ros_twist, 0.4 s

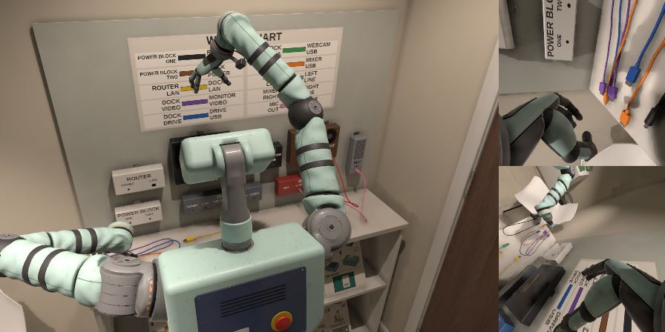R 535 -82 605, 44 -29 -85, 27 94 -19, 81, tips 13 -10 103, 18 89 104, 3 90 105. L 502 346 88, 3 63 -78, -100 0 -3, 13, tips 14 -22 91, 14 -58 92, 5 -36 62. Base. Camera -505 185 921, 82 -31 -48, -35 -94 1

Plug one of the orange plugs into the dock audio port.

right_twist: {linear: {x: -0.001, y: 0.002, z: 0.001}, angular: {x: 0.00, y: 0.00, z: 0.00}}
right_gripper: {position: 0.081}
right_thumb: {thumb_x: 0.000, thumb_y: 0.000, thumb_z: 0.000}
right_index: {index_x: 0.000, index_y: 0.000, index_z: 0.000}
right_middle: {middle_x: 0.000, middle_y: 0.000, middle_z: 0.000}
left_twist: {linear: {x: 0.000, y: -0.002, z: -0.083}, angular: {x: 0.00, y: 0.00, z: 0.00}}
left_gripper: {position: 0.013}
left_thumb: {thumb_x: 0.000, thumb_y: 0.000, thumb_z: 0.000}
left_index: {index_x: 0.000, index_y: 0.000, index_z: 0.000}
left_middle: {middle_x: 0.000, middle_y: 0.000, middle_z: 0.000}
cmd_vel: {linear: {x: 0.000, y: 0.000}, angular: {z: 0.000}}
